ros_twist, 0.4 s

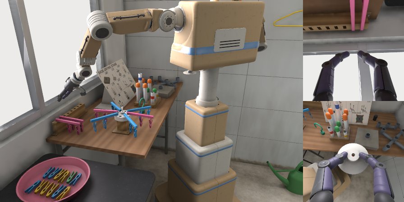R 339 -119 234, 49 58 -65, 76 -64 0, 27, tips 0 -22 146, 0 21 147. L 307 749 196, 46 50 -73, -74 67 0, 20, tips 0 18 146, 0 -18 147. Base. Camera -937 824 648, 83 -41 -38, -45 -89 -1

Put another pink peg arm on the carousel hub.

right_twist: {linear: {x: 0.000, y: 0.000, z: 0.000}, angular: {x: 0.00, y: 0.00, z: 0.00}}
right_gripper: {position: 0.012}
right_thumb: {thumb_x: 0.000, thumb_y: 0.000, thumb_z: 0.000}
right_index: {index_x: 0.000, index_y: 0.000, index_z: 0.000}
left_twist: {linear: {x: 0.000, y: 0.002, z: -0.049}, angular: {x: 0.00, y: 0.00, z: 0.00}}
left_gripper: {position: 0.020}
left_thumb: {thumb_x: 0.000, thumb_y: 0.000, thumb_z: 0.000}
left_index: {index_x: 0.000, index_y: 0.000, index_z: 0.000}
cmd_vel: {linear: {x: 0.000, y: 0.000}, angular: {z: 0.000}}
